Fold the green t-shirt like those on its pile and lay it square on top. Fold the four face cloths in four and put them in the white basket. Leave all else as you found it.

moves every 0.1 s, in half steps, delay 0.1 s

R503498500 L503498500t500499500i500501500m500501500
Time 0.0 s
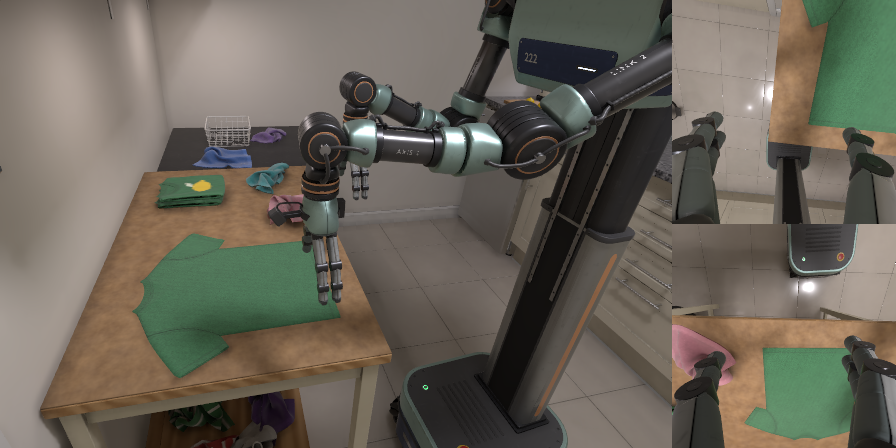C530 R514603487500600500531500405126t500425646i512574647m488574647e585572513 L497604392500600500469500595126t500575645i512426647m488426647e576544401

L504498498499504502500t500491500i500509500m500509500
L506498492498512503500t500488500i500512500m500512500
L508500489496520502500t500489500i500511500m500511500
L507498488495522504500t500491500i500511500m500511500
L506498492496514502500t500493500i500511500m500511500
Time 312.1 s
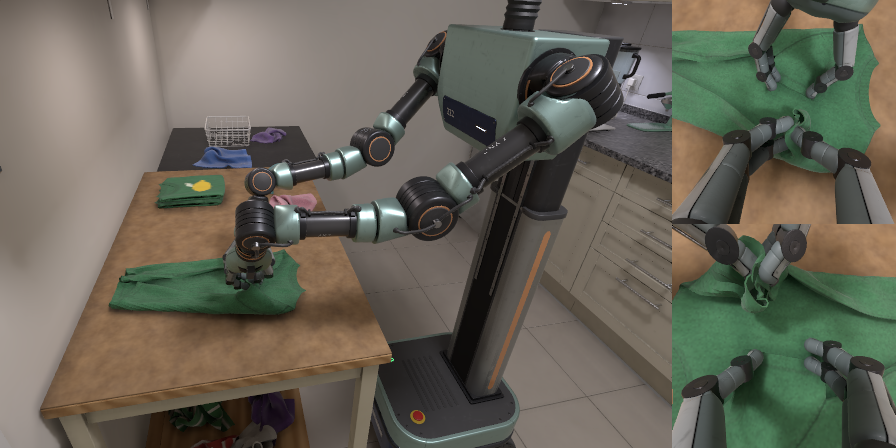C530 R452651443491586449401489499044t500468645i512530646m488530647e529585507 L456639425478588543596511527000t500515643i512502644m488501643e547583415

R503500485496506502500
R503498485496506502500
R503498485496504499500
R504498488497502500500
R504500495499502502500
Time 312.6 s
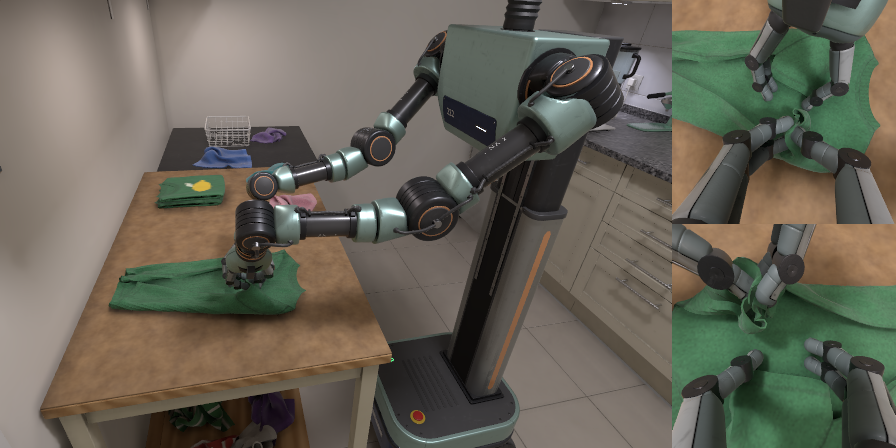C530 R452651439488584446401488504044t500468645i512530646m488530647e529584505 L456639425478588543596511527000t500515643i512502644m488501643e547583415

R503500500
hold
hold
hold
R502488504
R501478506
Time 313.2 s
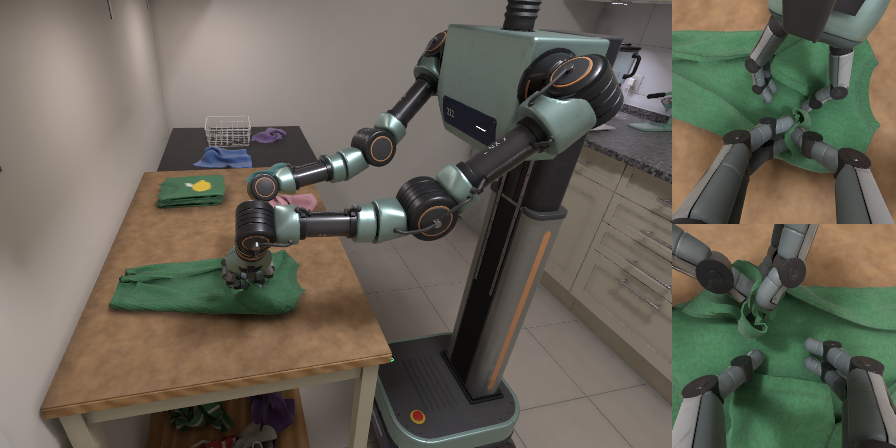C530 R452651438487583446401488505044t500468645i512530646m488530647e530584505 L456639425478588543596511527000t500515643i512502644m488501643e547583415

R501476513508500499500
R502478524518498496500
R502482534524498495500
R504490538526500494500
R505500531526500494500
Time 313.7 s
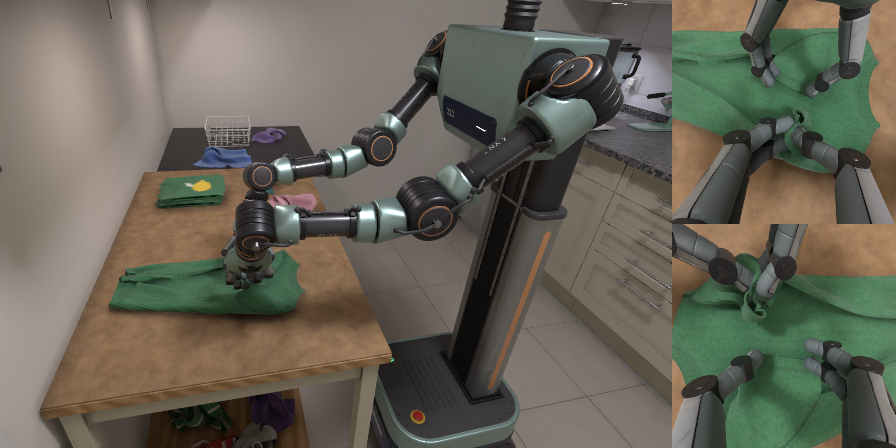C530 R452647445490590458401490503044t500468645i512530646m488530647e530584504 L456639425478588543596511527000t500515643i512502644m488501643e547583415

R506508519522498497500
R505514511514498498500
R504516505
R503510502
hold
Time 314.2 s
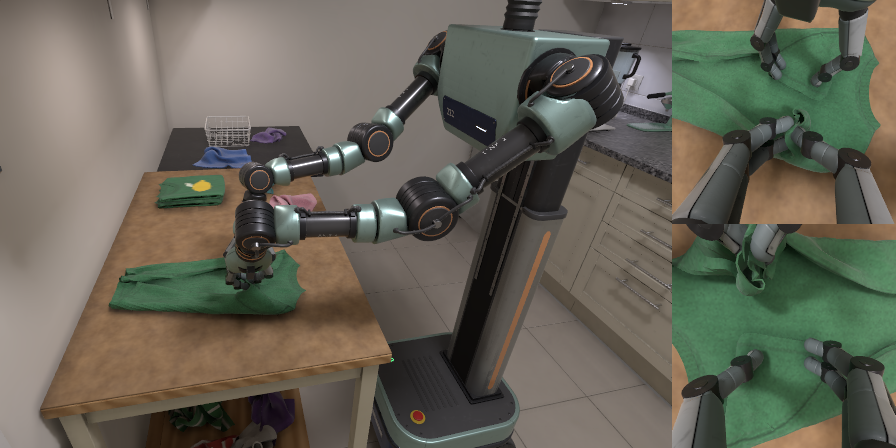C530 R453650449493595471400493501044t500468645i512530646m488530647e527580502 L456639425478588543596511527000t500515643i512502644m488501643e547583415

hold
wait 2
R502500501
R502502501
R503502500
R503502500
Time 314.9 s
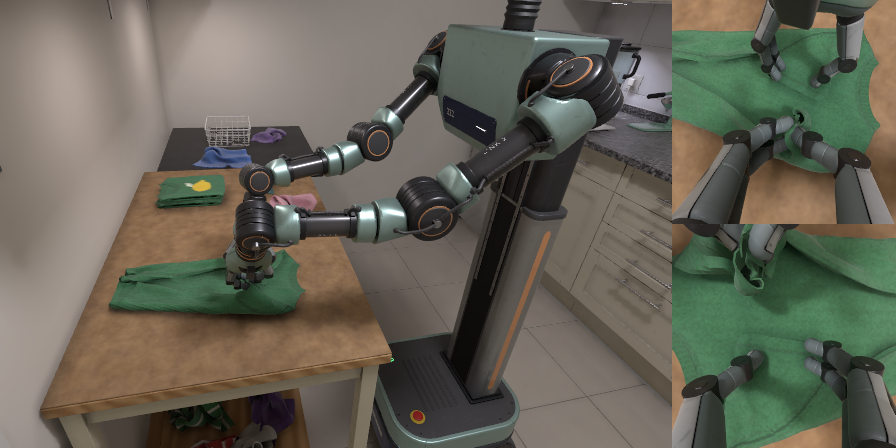C530 R453651448493595471400493501044t500468645i512530646m488530647e526580502 L456639425478588543596511527000t500515643i512502644m488501643e547583415

R503502500
R503504500
hold
Rm500501500
hold
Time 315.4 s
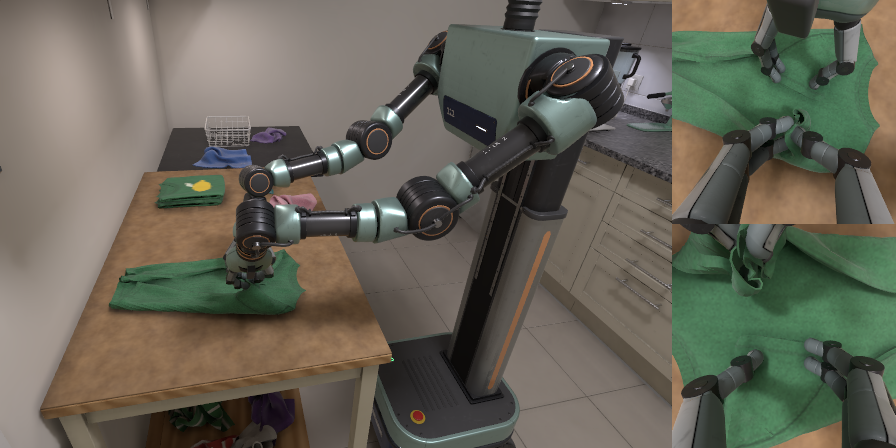C530 R453652448493595471400493501044t500468645i512530646m488530647e526579502 L456639425478588543596511527000t500515643i512502644m488501643e547583415

hold
R503502500
R502502497497500500500
R503502492494500501500
R504502491493500502500m500501500
R507500490493500502500
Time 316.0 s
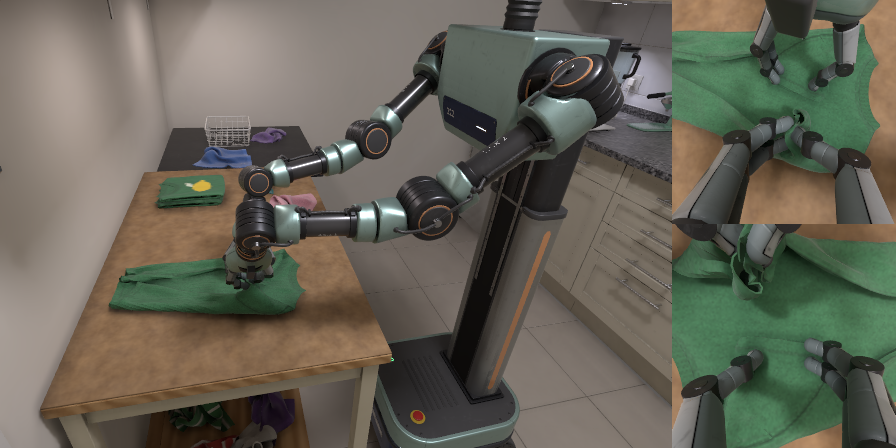C530 R452652447493595468400493501044t500468645i512530646m488530646e525579502 L456639425478588543596511527000t500515643i512502644m488501643e547582415

R507500488492500501500
R505500489492500501500
R505500494493500502500
R505502496t500499501
R504500498
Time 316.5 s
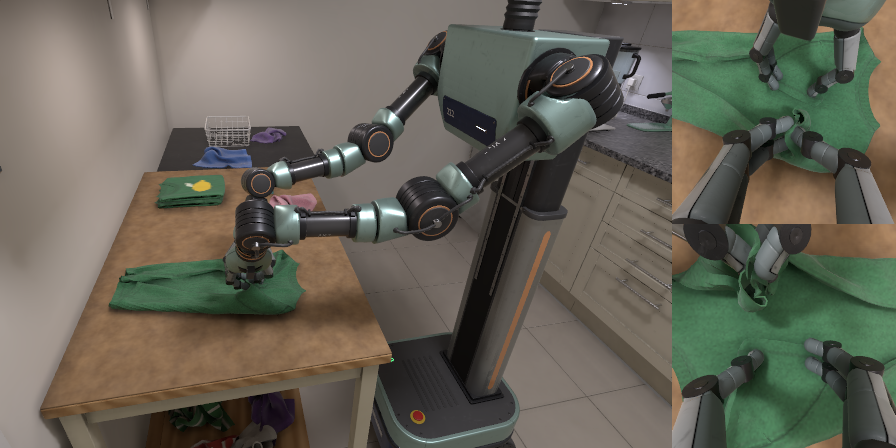C530 R453652445492592463400491501044t500469645i512530646m488531646e527581503 L456639425478588543596511527000t500515643i512502644m488501643e547583415

hold
hold
hold
Rt500498500
Rm500500501
hold
hold
hold
hold
hold
hold
hold
Rm500500499
hold
hold
Rt500498501
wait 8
Rt500497500
hold
hold
hold
Rt500498500
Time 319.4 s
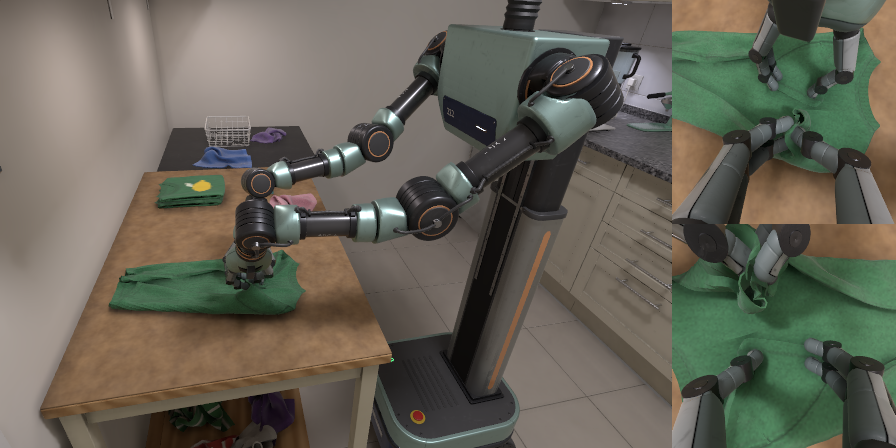C530 R453651444491592462400491501045t500468645i512530646m488531646e527581503 L456639425478588543596511527000t500515643i512502644m488501643e547583415

R504502498497500500500
R505502496m500500501
R505502494494502501500
R505502489492502501500
R505500489490502503500
R504500491490502503500t500499501
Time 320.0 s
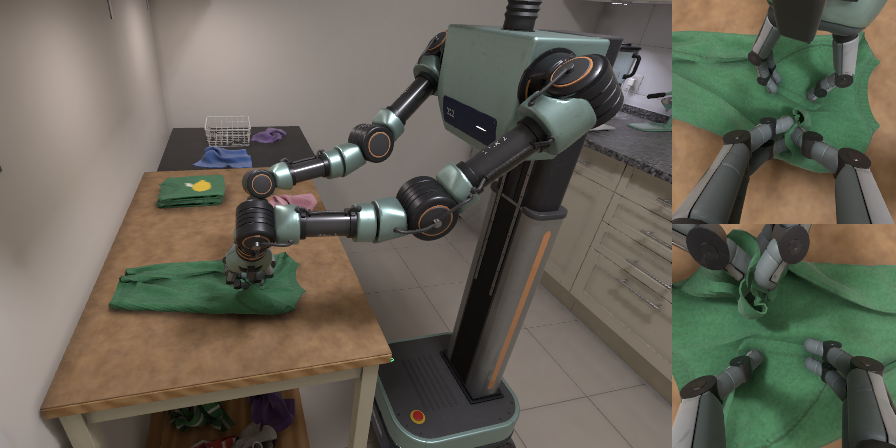C530 R453651443491591459400491502045t500468645i512530646m488530647e528581503 L456639425478588543596511527000t500515643i512502644m488501643e547583415

R504500491492500501500
R503500490492500501500
R503500490490502503500
R504500491492502501500t500500501
R504500491492502501500
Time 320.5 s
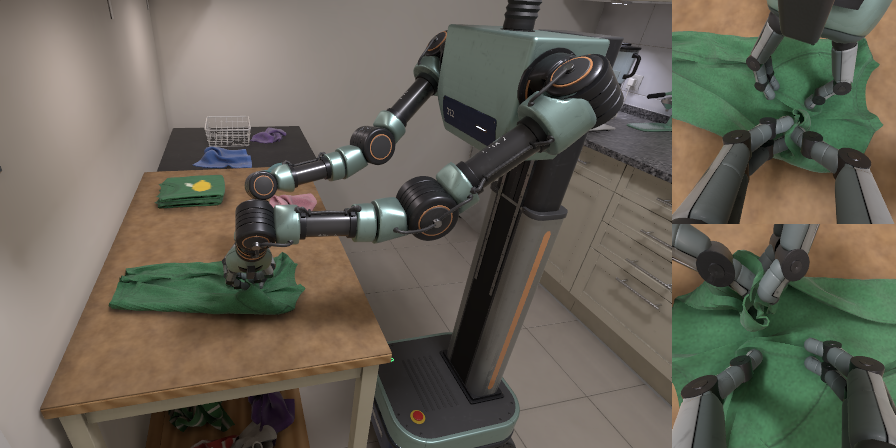C530 R453651440489587452401489503046t500467646i512530646m488530647e529583504 L456639425478588543596511527000t500515643i512502644m488501643e547583415

R504500491492500504500
R503498492493500502500
R504500495494502501500t500500499
R502500497
R503498500499500502500
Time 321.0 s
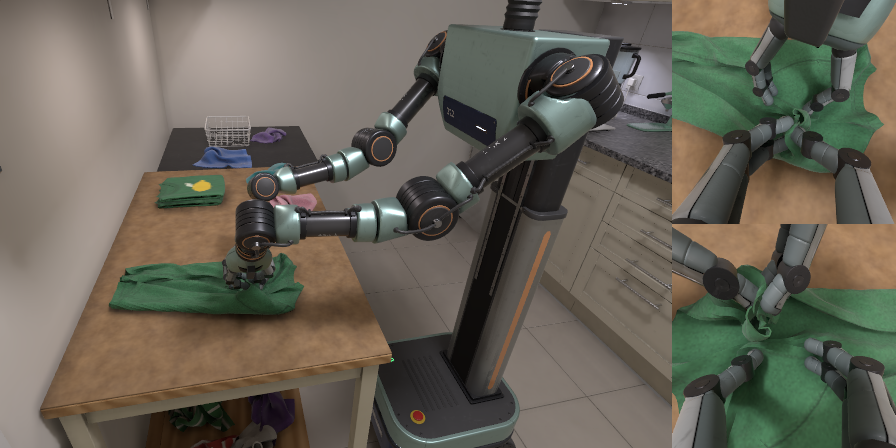C530 R453651438488583446401489505045t500468646i512530646m488531647e530584504 L456639425478588543596511527000t500515643i512502644m488501643e547583415

R503498500m500500499
hold
hold
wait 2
R500480507
R498460516
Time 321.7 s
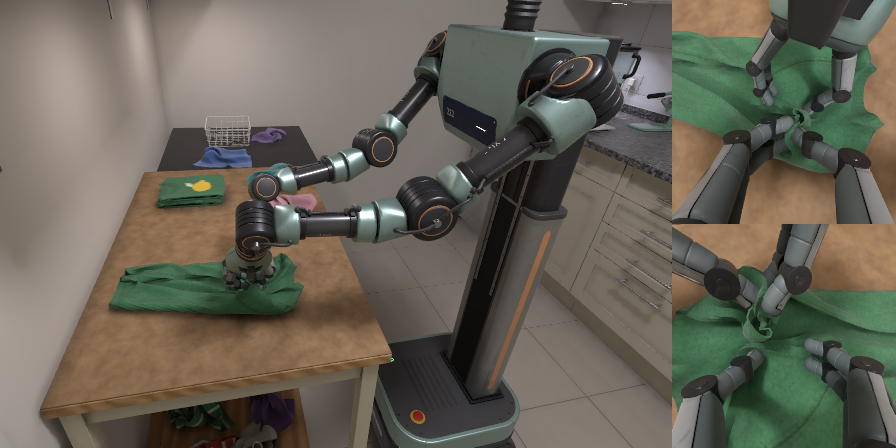C530 R453651437487583446401488505045t500468645i512530646m488531646e530585504 L456639425478588543596511527000t500515643i512502644m488501643e547583415

R492446534
R485440554
R481446570503498500500
R479456576506492499500
R478462581511486498500
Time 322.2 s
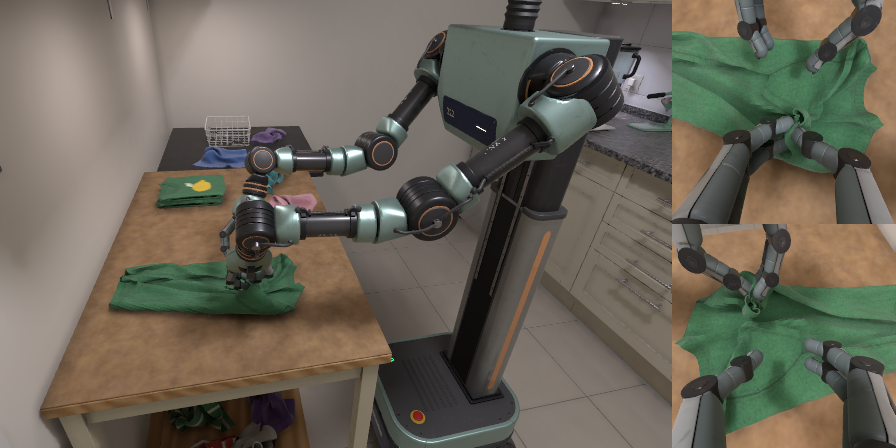C530 R449637451488584447401488504045t500468645i512530646m488531646e532589509 L456639425478588543596511527000t500515643i512502644m488501643e547583415

R478468581516480499500
R480474585518476499500
R483480581518478499500
R488486568514484498500
R493492547510488500500
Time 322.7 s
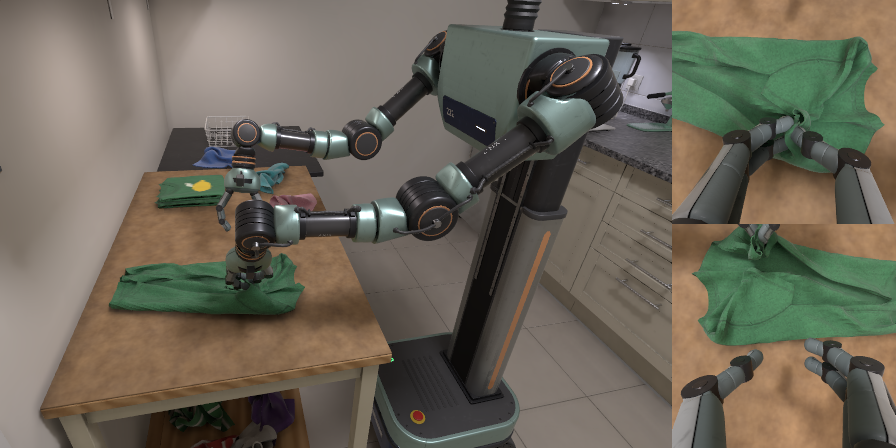C530 R443630473498591459402490484045t500468645i512530646m488531646e522584519 L456639425478588543596511527000t500515643i512502644m488501643e547583415

R498498526
hold
R503498500
hold
L503498502
L497498510498502503500
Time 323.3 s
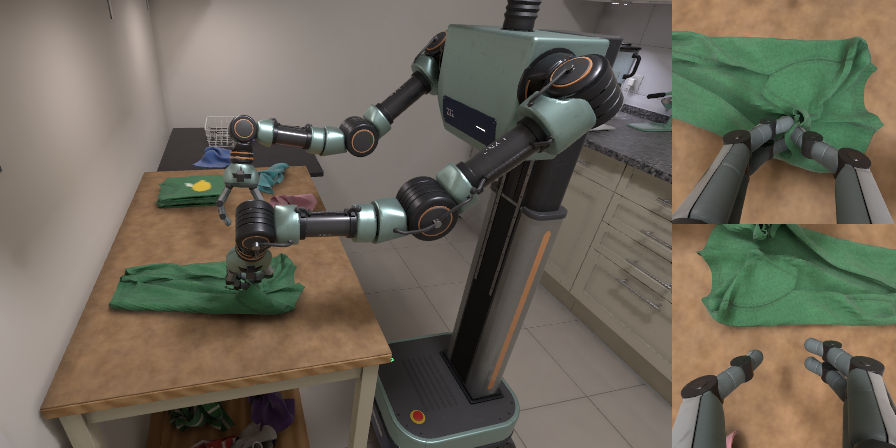C530 R443630478499592461403491479045t500468645i512530646m488531646e520583521 L456639425478588543596511527000t500515643i512502644m488501643e547583415

L493498520496502505500
L486498532495502504500
L480500540492502504500
L479502542492502507500
L482506541492500507500
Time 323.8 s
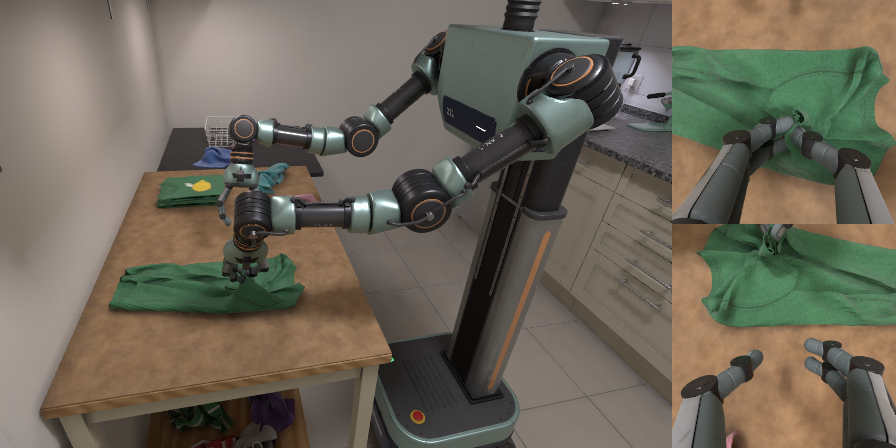C530 R443630478499592461403491479045t500468645i512530646m488531646e520583521 L452640432476589539596515524000t500515643i512502644m488501643e545581419

L482508541492500507500
L482514539492502507500
L484522535494502505500
L488526533496500505500
L493522522
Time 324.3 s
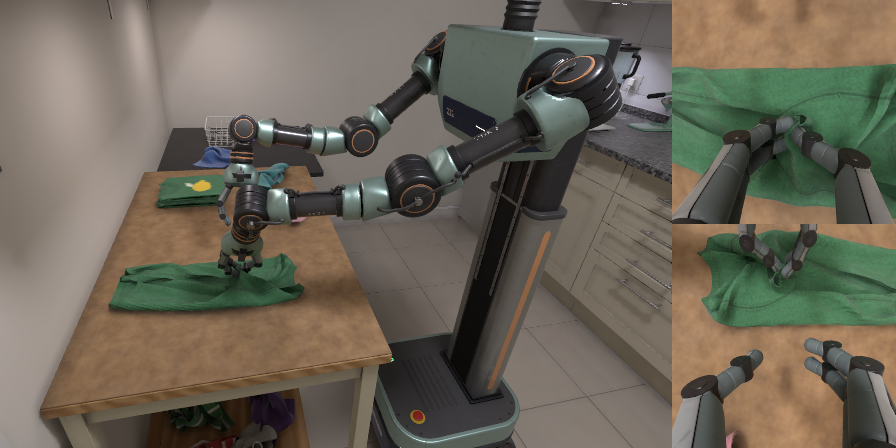C530 R443630478499592461403491479045t500468645i512530646m488531646e520583521 L446645443472590534595522522000t500515643i512502645m488501643e541576426

L498518513
L501508506
hold
hold
hold
hold
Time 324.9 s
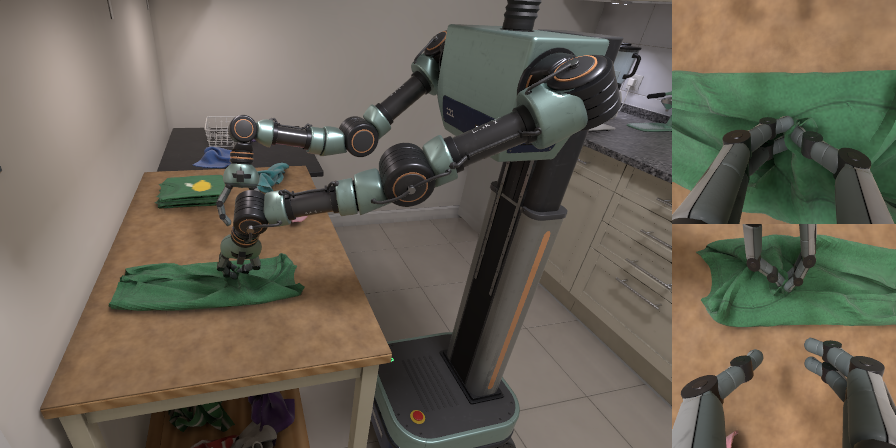C530 R443630478499592461403491479045t500468645i512530646m488531646e520583521 L444649446471590533595523522000t500515643i512502645m488501643e538571426

L507496500
L508496499
hold
hold
hold
L506500502t500483493i500513493m500507496
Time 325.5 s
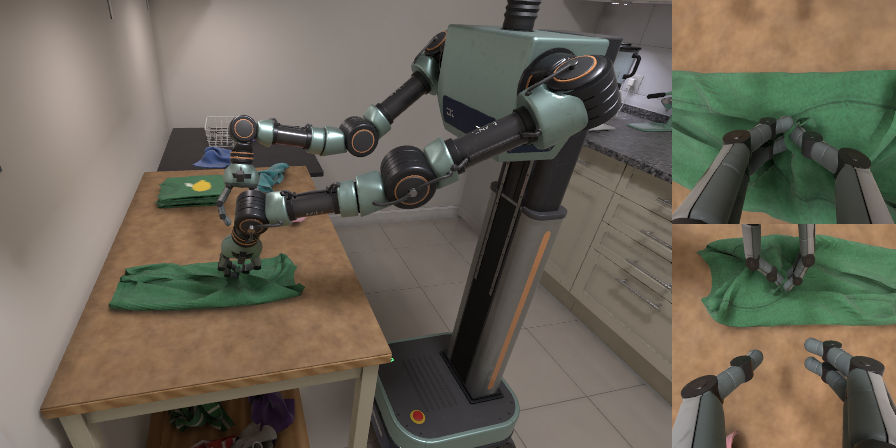C530 R443630478499592461403491479045t500468645i512530646m488531646e520583521 L445648445470589533595523522000t500515643i512502645m488501643e539572426

L506502502t500499499i500493500m500490502
L508502503t500517502i500472502m500473504
L508502503t500524503i500466502m500466504
L508500503t500524503i500469502m500470503
L509496501500500497500t500513501i500479500m500481500
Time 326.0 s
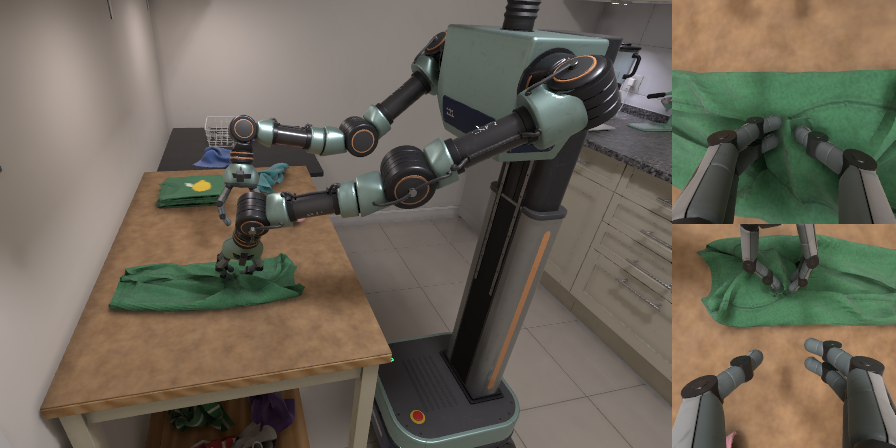C530 R443630478499592461403491479045t500468645i512530646m488531646e520583521 L445650446471590533595523522027t500526644i512483646m488481646e539572427

L512498504t500507500i500490500m500491500
L512498504501498498500t500505500
L512498504501498498500t500505500m500499500
L513498502500500497500
L512496501500500497500
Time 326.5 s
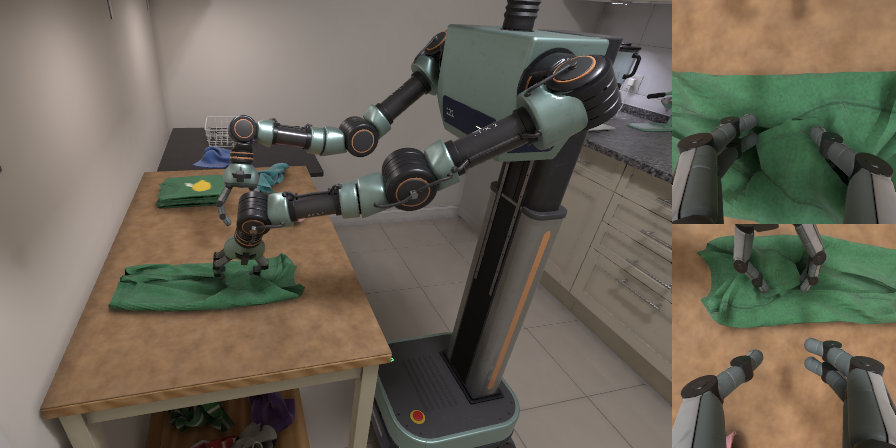C530 R443630478499592461403491479045t500468645i512530646m488531646e520583521 L447650447472590533595521523058t500538645i512463647m488463647e540574427

L510498503501498498500
L512498504501498498500
L513496502t500501501
L512496501501500498500t500500501
L510498503501498498500
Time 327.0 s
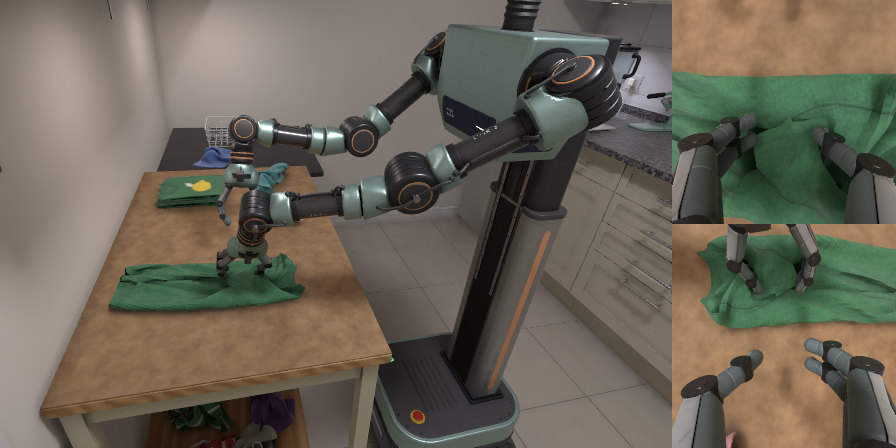C530 R443630478499592461403491479045t500468645i512530646m488531646e520583521 L449650448474590534595519524060t500540645i512463647m488463647e542576428

L510496503t500498500i500503500m500502500
L512496504500500497500t500494499i500506499m500505499
L510496503t500494499m500506499
L509496501
L509498501500498500500i500503500m500504500
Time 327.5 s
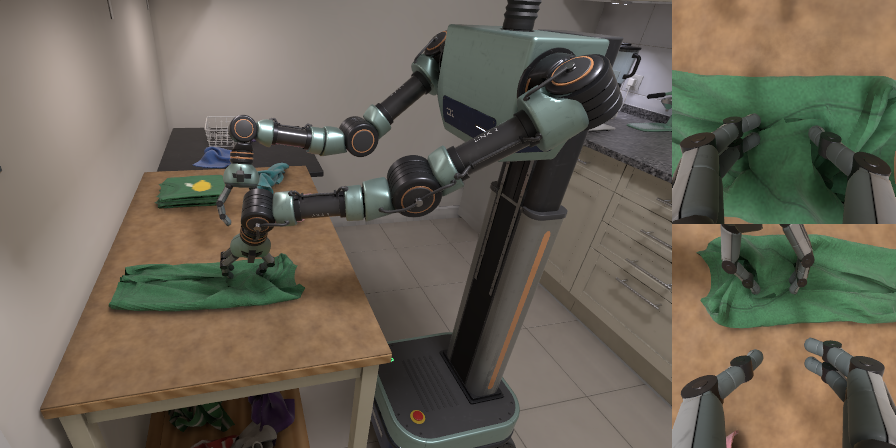C530 R443630478499592461403491479045t500468645i512530646m488531646e520583521 L451650448475591534595517525051t500535645i512468646m488467646e543578429

Lt500499500
hold
hold
Li500501500
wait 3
L503498500
L501498498
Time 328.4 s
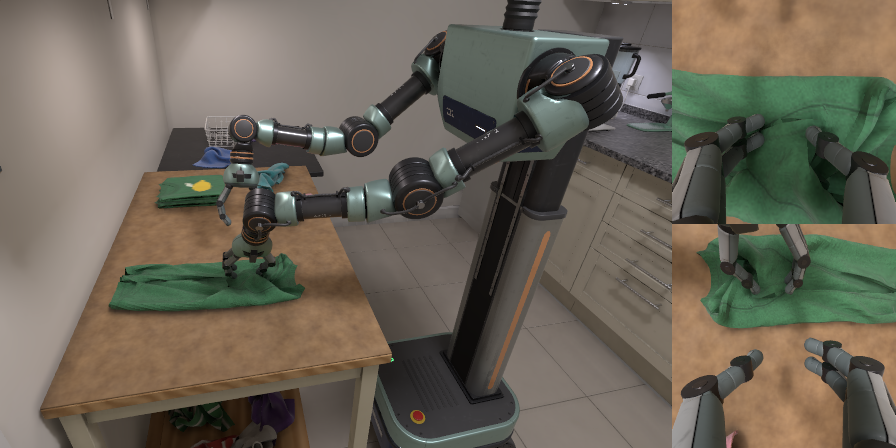C530 R443630478499592461403491479045t500468645i512530646m488531646e520583521 L451650448475591533595516526045t500533645i512471646m488471646e544579430

hold
hold
hold
R499488492502498501500i500501500 L504478498
R496480482 L505456496i500499500m500499500
R496470472503496502500 L505436489498502499500i500498500
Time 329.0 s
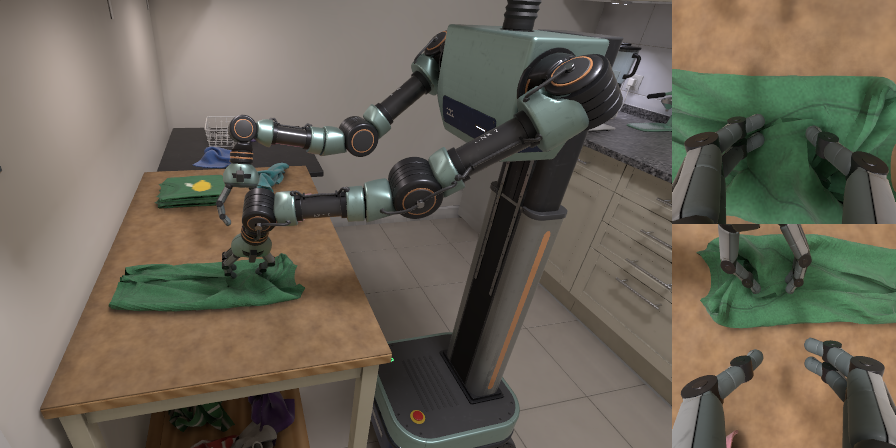C530 R442630477499592462403491479045t500468645i512530646m488531646e520582521 L451648448475591533595516526045t500533645i512471646m488471646e544580430

R495466466505494504500 L504422481495504496500t500499500
R490460463506494505500 L497414473494504498500
R490460463505496504500 L493418465494504498500
R492460464504496505500 L489426457492504497500
R490460463504494505500 L485426449492504497500
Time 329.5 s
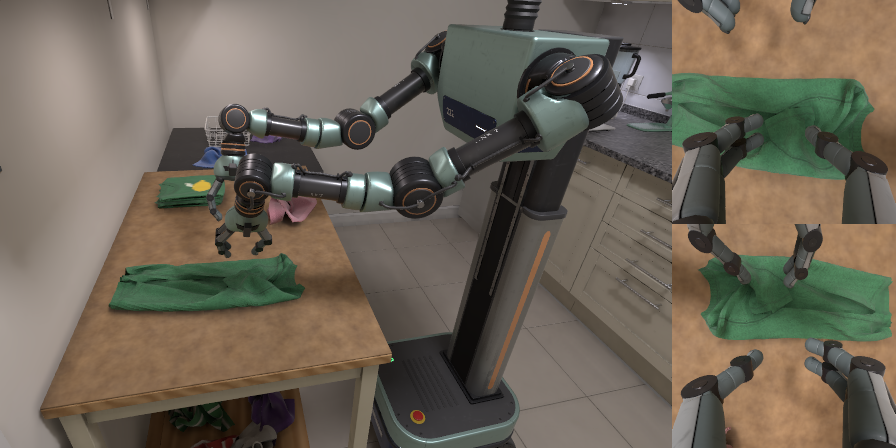C530 R440621468498594465404489474045t500468645i512531646m488531646e516575514 L450629442478593530596516522045t500532645i512469646m488470646e543579430

R492462464505494504500 L484434444494504498500
R492462464504496505500 L481440444494504498500
R494468471504496505500 L484452451
R499478482 L492468467497502498500
R501486491 L496482482
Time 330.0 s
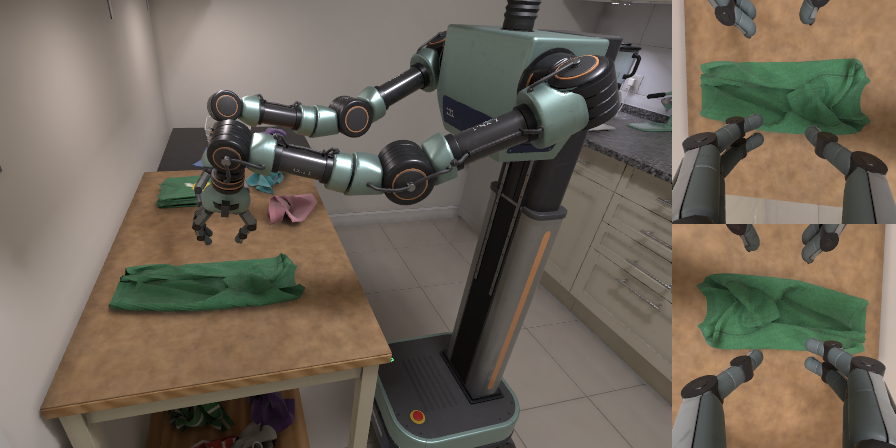C530 R436611459496595469406486469045t500468645i512531646m488531646e512565507 L445612428481595526597515518045t500532645i512469646m488470646e536567421

hold
R503498502
L504498501
hold
B505500500
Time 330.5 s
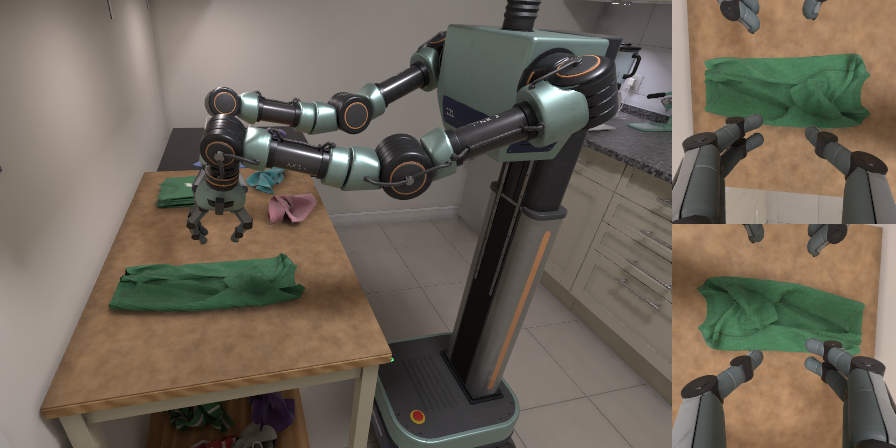C530 R436610457496595469406486469045t500468645i512531646m488531646e512563506 L444610425481595525597514517045t500532645i512469646m488470646e534564420

B515500499
B526500498
B535500497
B543500497
B547500497
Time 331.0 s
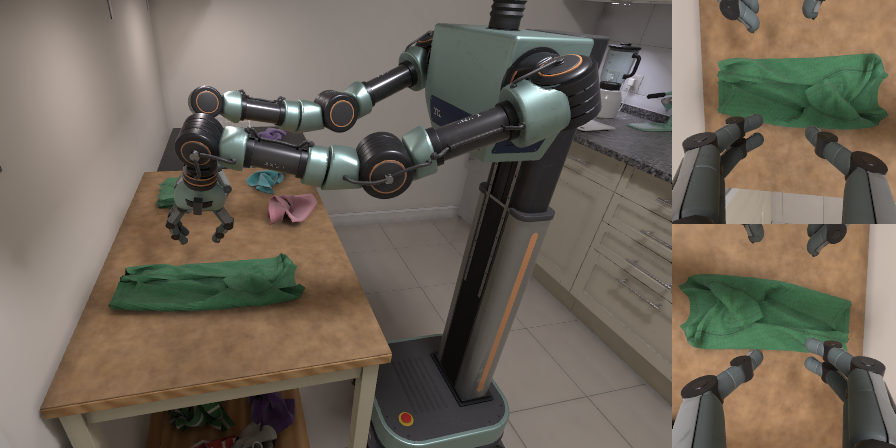C530 R424610456495595469406486470045t500468645i512531646m488531646e502562504 L432610423481595525597515517045t500532645i512469646m488470646e524564417

B551500496
B551500496
B551500496
B547500496
B543501497
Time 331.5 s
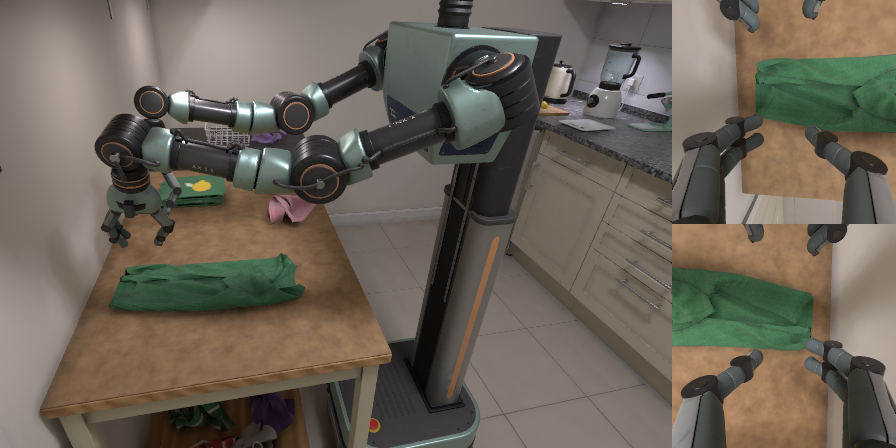C530 R396610451495595469405486471045t500468645i512531646m488531646e476563499 L404610419482595525598514515045t500532645i512469646m488470646e497564412

B535501498
B527500498
B517500498
hold
hold
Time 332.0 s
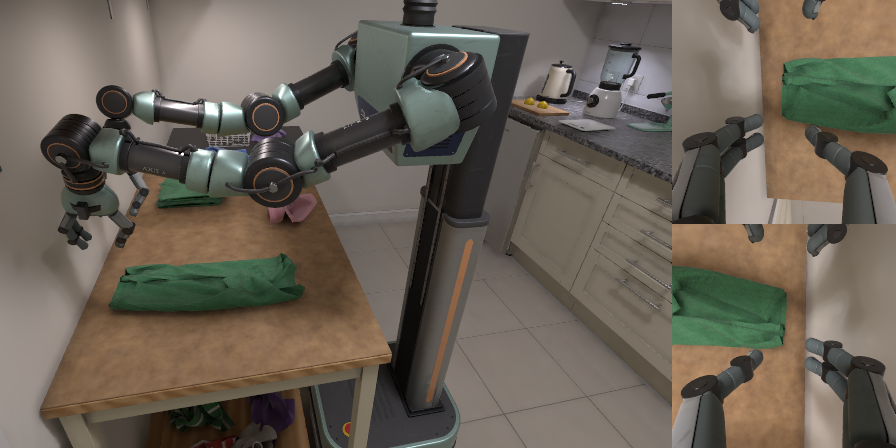C530 R380610449495595469405486472045t500468645i512531646m488531646e459564496 L388610417482595525598514515045t500532645i512469646m488470646e479565409

hold
hold
hold
hold
hold
